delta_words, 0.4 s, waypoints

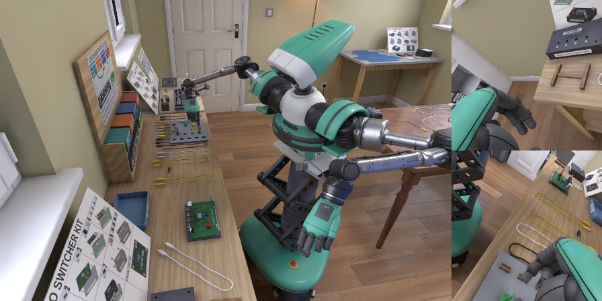R -153 721 1421, 12 99 0, 16 -2 -99, 13, tips 15 27 124, 15 66 126, 7 44 74, -10 40 66, -21 39 60. L 223 603 478, -1 100 0, 59 1 80, 22, tips 15 -28 124, 24 -65 125, 7 -65 125, -10 -40 66, -21 -39 59. Base. Camera 805, 0 54 84, 100 -1 0

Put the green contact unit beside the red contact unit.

R down 15 away 5 tipaway 1 close 1t500500500i499501500m500500500l500500500 L right 0 close 1t500500500i500501500l500500500 B500500500
